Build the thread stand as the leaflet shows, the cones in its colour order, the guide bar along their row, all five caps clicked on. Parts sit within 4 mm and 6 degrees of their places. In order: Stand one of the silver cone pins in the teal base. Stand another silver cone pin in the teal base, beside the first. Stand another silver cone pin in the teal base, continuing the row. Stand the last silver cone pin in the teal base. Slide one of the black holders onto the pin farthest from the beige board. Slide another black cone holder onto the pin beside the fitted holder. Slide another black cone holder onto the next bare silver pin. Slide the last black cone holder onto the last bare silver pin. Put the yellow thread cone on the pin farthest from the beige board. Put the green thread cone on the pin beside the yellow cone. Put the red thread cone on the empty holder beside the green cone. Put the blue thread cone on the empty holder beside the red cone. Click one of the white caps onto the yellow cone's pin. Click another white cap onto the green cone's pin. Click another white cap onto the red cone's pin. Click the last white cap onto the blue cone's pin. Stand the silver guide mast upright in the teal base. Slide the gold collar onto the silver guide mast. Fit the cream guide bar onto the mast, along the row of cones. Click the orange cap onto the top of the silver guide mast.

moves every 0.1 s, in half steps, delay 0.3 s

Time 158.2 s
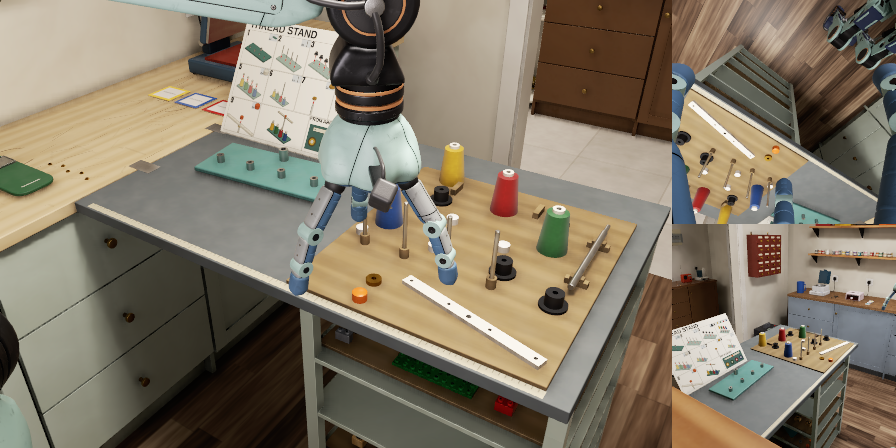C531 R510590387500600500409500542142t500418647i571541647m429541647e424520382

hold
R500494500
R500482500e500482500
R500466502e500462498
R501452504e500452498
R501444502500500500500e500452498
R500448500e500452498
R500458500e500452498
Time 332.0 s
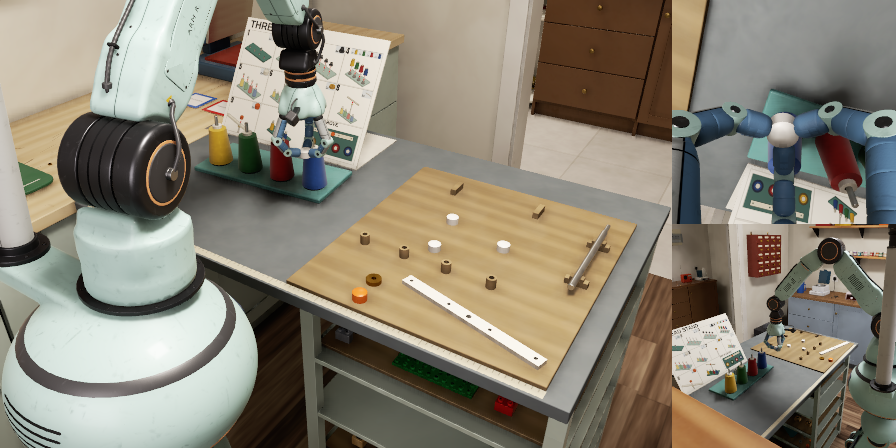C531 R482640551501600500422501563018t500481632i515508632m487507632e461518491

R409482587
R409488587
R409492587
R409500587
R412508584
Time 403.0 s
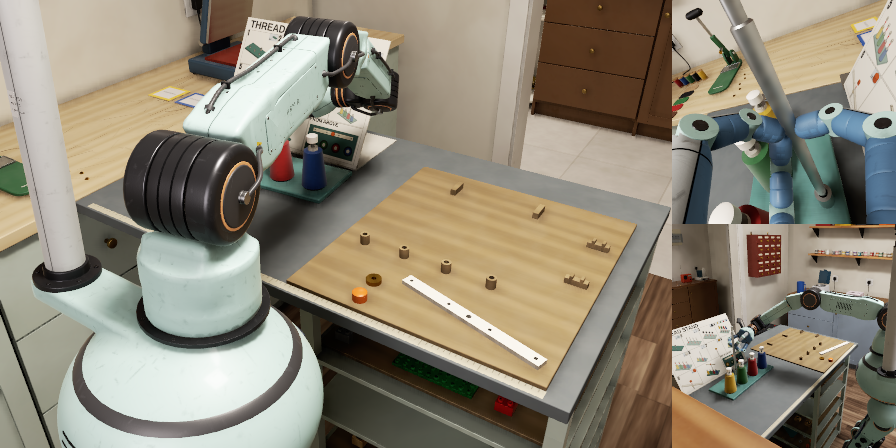C531 R466629599410518539538576553005t500492632i514509632m494501633e495576504

hold
hold
R504502499
R507504497
R509504498
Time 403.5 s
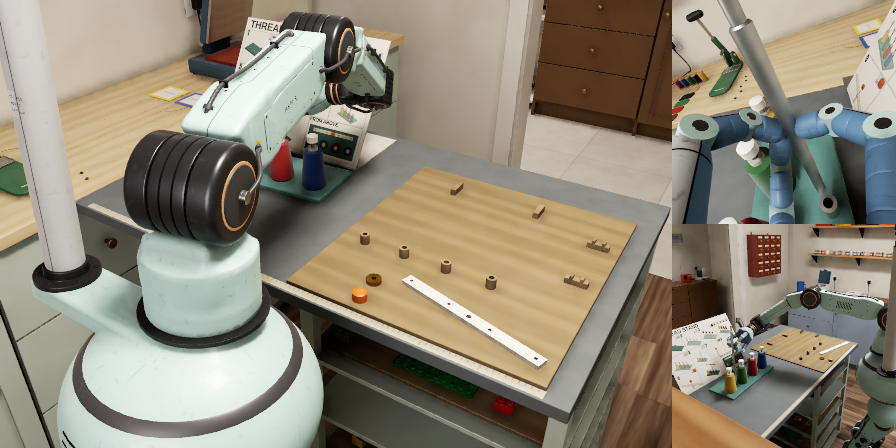C531 R464628600410518539538576553005t500492632i514509632m494501633e494574504

R508504500500500498500
R506506499
R507506497
R509504498
R509504498
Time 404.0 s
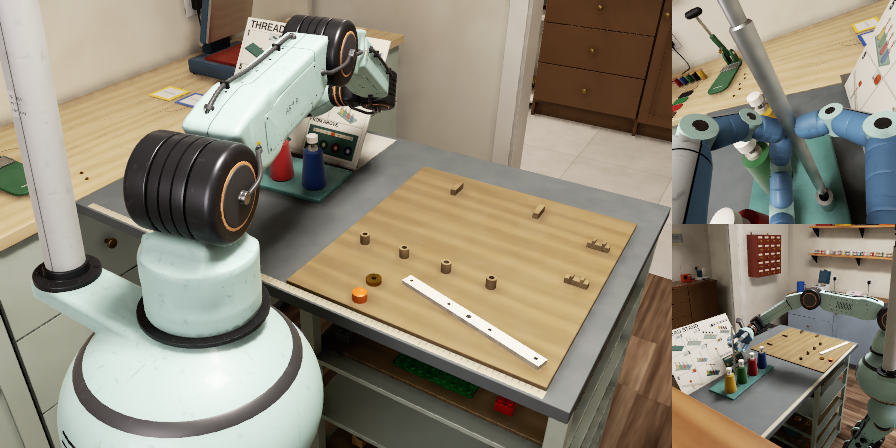C531 R466629599410519539539576553005t500492632i514509632m494501633e495576504

hold
hold
R500500500
R500504500
R500506500
R500506500
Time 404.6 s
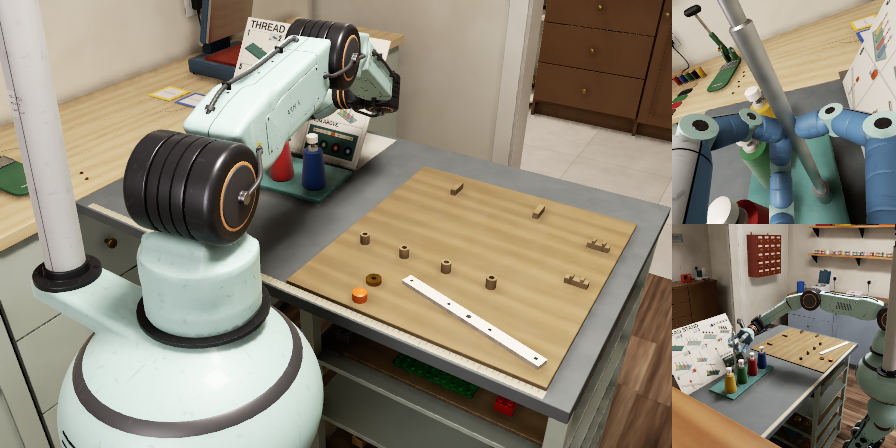C531 R467630599410519539539576553005t500492632i514509632m494501633e496577504

R500508500
R500500500
hold
hold
hold
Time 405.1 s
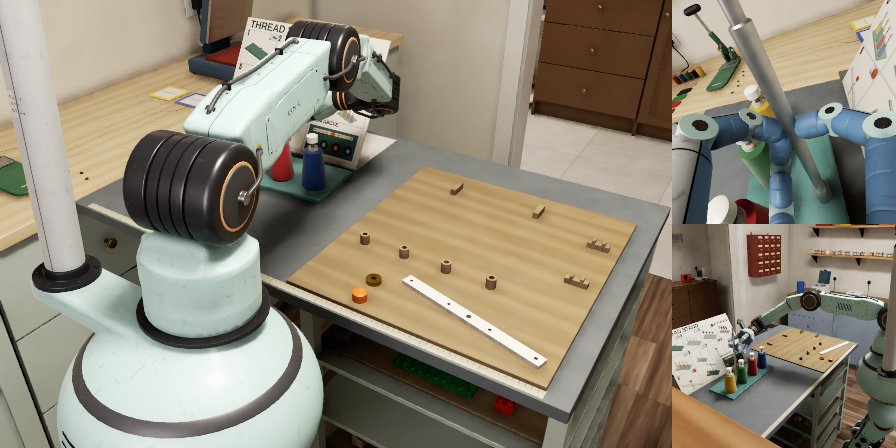C531 R467631599410519539539575553005t500492632i515509632m494500633e496578504

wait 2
R500492500
R498486501
R487484503
R477488503
R481492502
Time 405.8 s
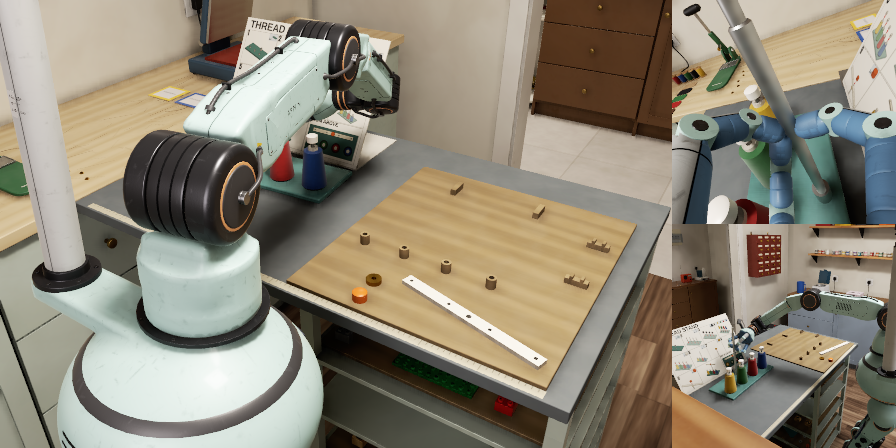C531 R467631599410519539539576553005t500492632i514509632m494500633e496577504

hold
hold
hold
hold
R502502500
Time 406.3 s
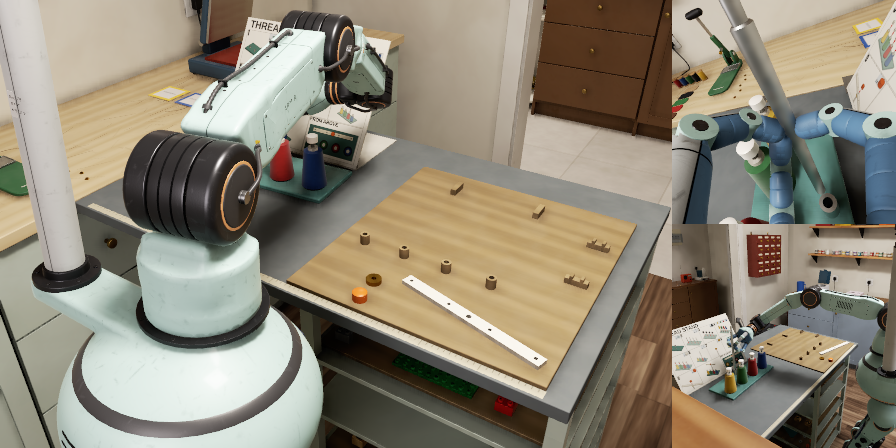C531 R464628600410519539539576553005t500492632i514509632m494500633e494574504

R506504499
R509504498
R509504498
R509504498
R508504500
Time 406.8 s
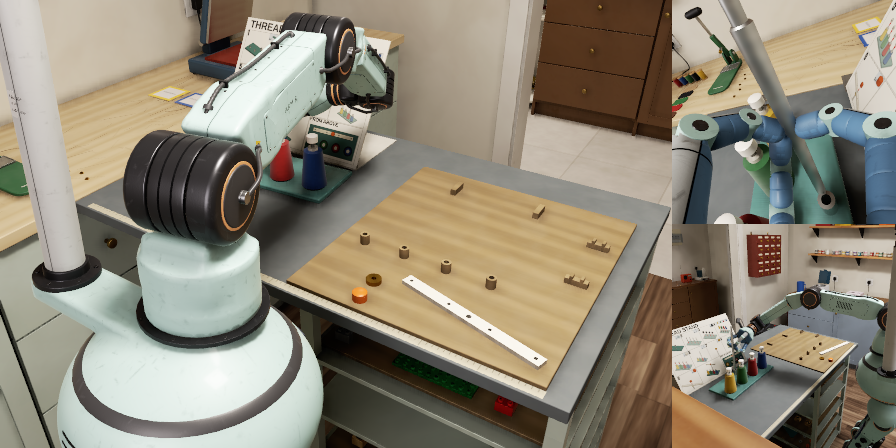C531 R465629600410519539539576553005t500492632i514509632m494500633e494575504

R506504499
R505504497
R504502499500500498500
hold
R500502500
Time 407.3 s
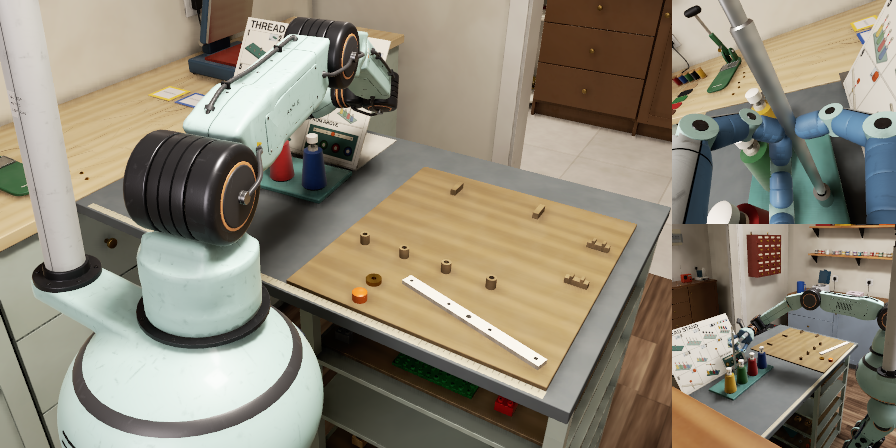C531 R467630599410519539539576553005t500492632i514509632m494500633e496576504

R500506500
R500506500
R500504500
R500508500
R500500500
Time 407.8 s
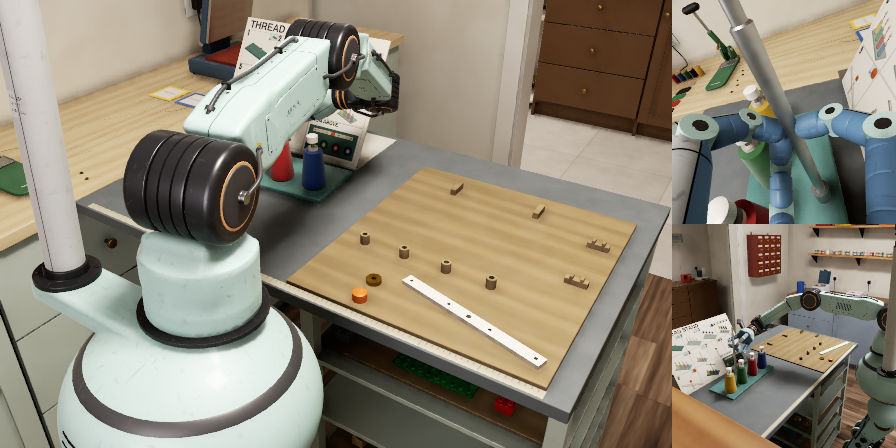C531 R467631599410520539539575553005t500492632i514509632m494500633e496577504

hold
hold
hold
hold
hold
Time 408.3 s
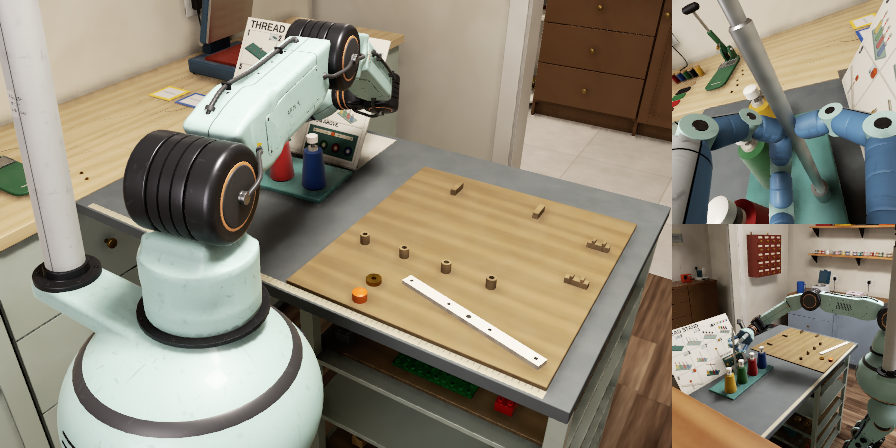C531 R467631599410520539539575553005t500492632i514509632m494500633e496577504

R500492500
R498486500
R487484501
R477488503
R481492504
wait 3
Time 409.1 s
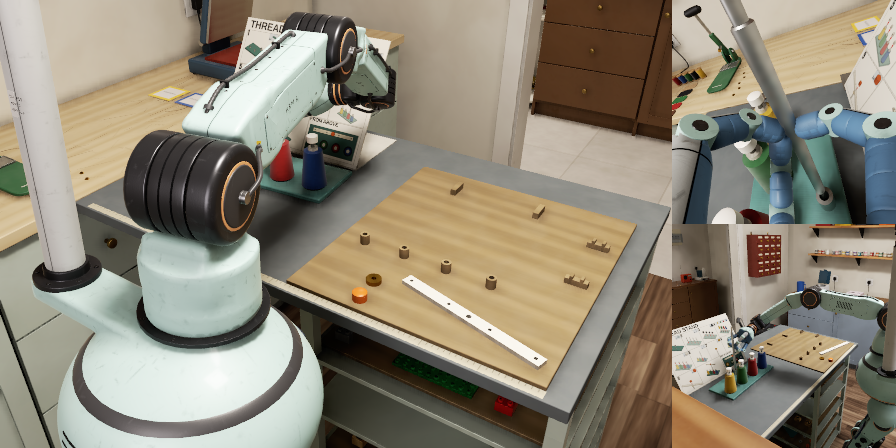C531 R465628599410520539539575553005t500492632i514509632m494500633e494574504

hold
R509502498
R515504497
R515506497
R511504496
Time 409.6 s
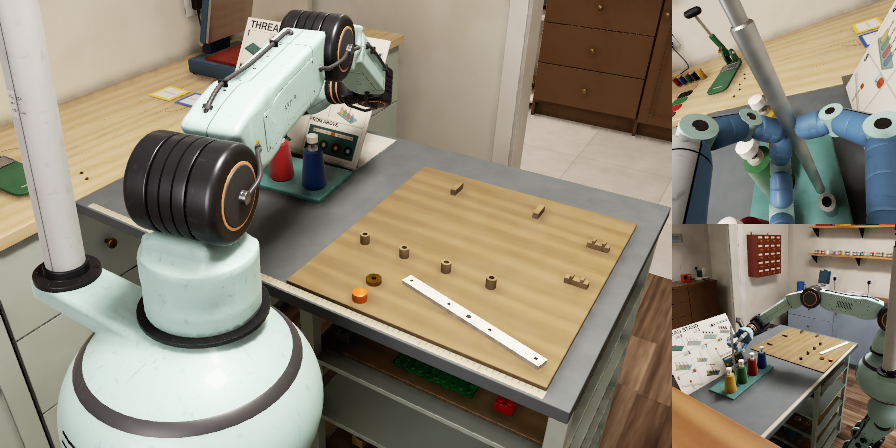C531 R464628600410520539539575553005t500492632i514509632m494500633e494574504

R507506497
R502508500
R500506500
hold
hold
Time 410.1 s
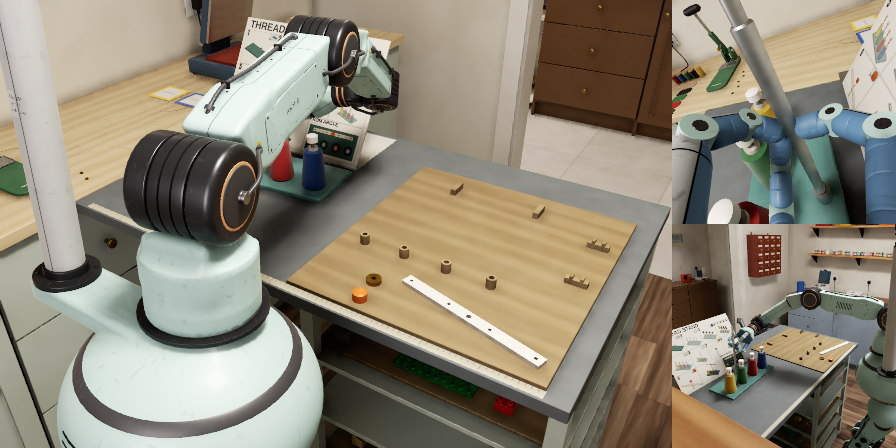C531 R467630599410520539539575553005t500492632i514509632m494500633e496576504

R500500502
R498500501
hold
R500500500
hold
hold
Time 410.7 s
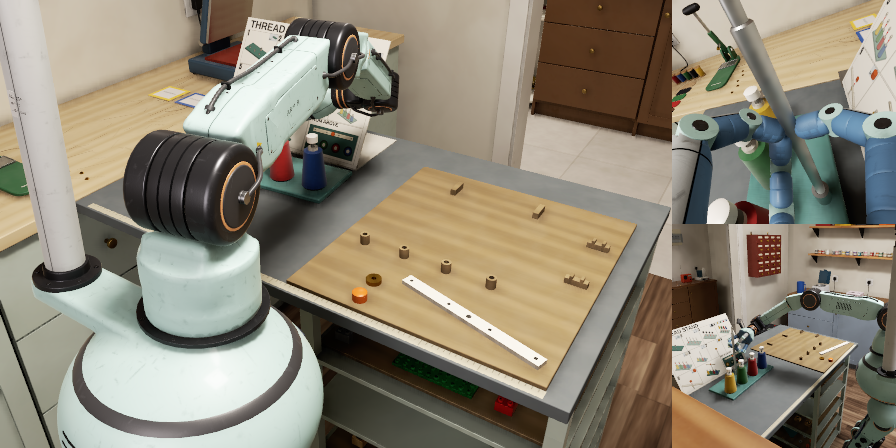C531 R467631599410520539539575553005t500492632i514509632m494500633e496577504

R500498500
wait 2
R500500500
R500502500
R500504498
R500504498
R500504500
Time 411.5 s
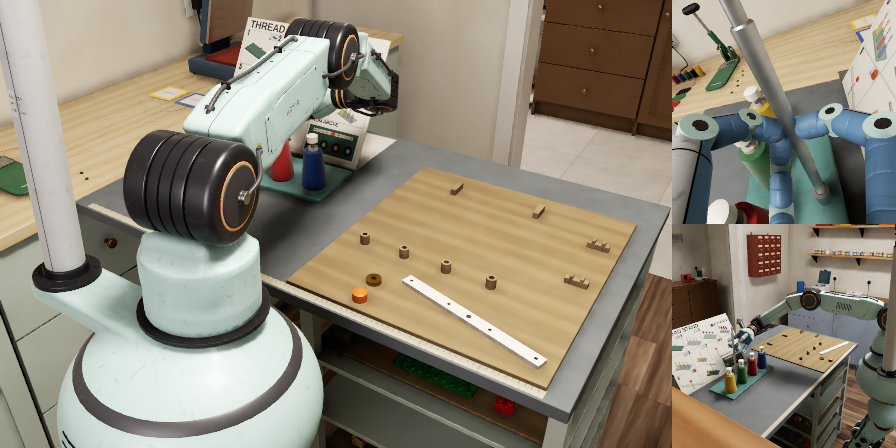C531 R467631599410520539539575553005t500492632i514509632m494500633e496577504

R500504500
R500506500
R500506500
R500508500
R500510500
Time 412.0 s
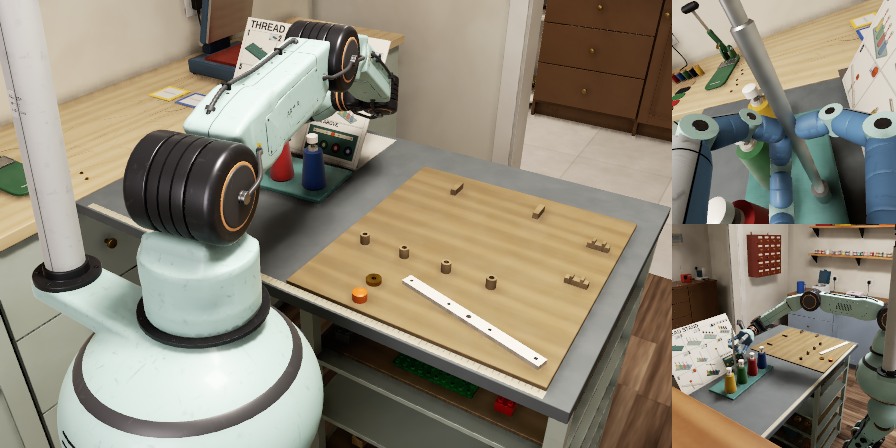C531 R467632599410520539539575553005t500492632i514509632m494500633e496578504

R500512500
R500510500
R500508500
R500508500
R500508500
